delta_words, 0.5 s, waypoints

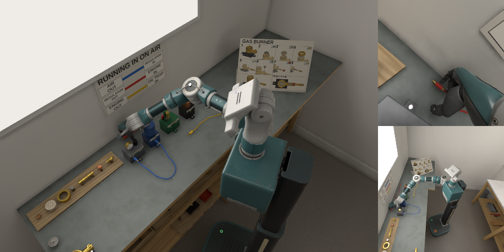R -362 1207 937, 3 100 4, -78 0 62, 41, tips 15 8 124, 15 85 126, 7 43 74, -10 40 66, -22 39 60. Base. Camera 1227, -2 77 64, 100 3 0

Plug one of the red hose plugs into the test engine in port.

R down 5 open 1t500500500i499500500m500501500r500500500l500500500 B500500500
